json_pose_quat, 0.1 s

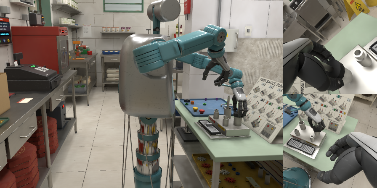R 258 -323 334, -35 43 -83, 94 13 -33, 40, tips 15 19 125, 21 74 125, 4 74 125. L 474 -122 115, 1 -1 -100, -13 99 -1, 44, tips 16 -16 124, 24 -74 125, 6 -75 125. Base. Camera -53 -1414 529, 1 97 -23, 100 -1 0
{"right": {"position": [0.258, -0.323, 0.334], "rotation": [0.289, -0.660, -0.693, -0.037], "gripper": 0.040, "thumb": [0.015, 0.019, 0.125], "index": [0.021, 0.074, 0.125], "middle": [0.004, 0.074, 0.125]}, "left": {"position": [0.474, -0.122, 0.115], "rotation": [0.006, -0.066, 0.998, -0.006], "gripper": 0.044, "thumb": [0.016, -0.016, 0.124], "index": [0.024, -0.074, 0.125], "middle": [0.006, -0.075, 0.125]}, "base": [0.000, 0.000, 0.000]}

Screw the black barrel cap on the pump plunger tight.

{"right": {"position": [0.259, -0.323, 0.334], "middle": [0.004, 0.074, 0.124]}, "left": {"position": [0.475, -0.121, 0.115], "rotation": [0.004, 0.100, 0.995, -0.007], "gripper": 0.042, "thumb": [0.015, -0.016, 0.124], "index": [0.024, -0.075, 0.125], "middle": [0.006, -0.076, 0.125]}}
